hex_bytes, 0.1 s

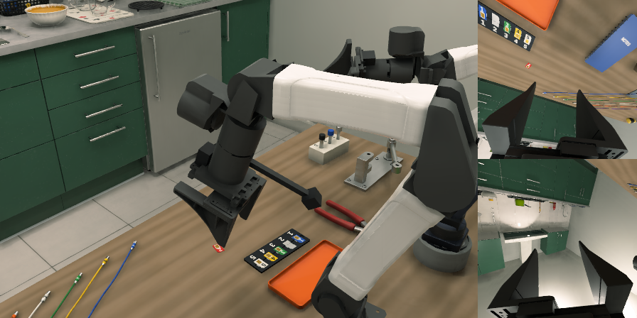R 196 413 1043, -99 8 11, -7 33 -94, 75. L -7 472 598, -29 95 14, -45 0 -89, 75. Camera 630, 0 50 87, 100 0 0

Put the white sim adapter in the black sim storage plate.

80080080080080080000080F8027FE800811802016
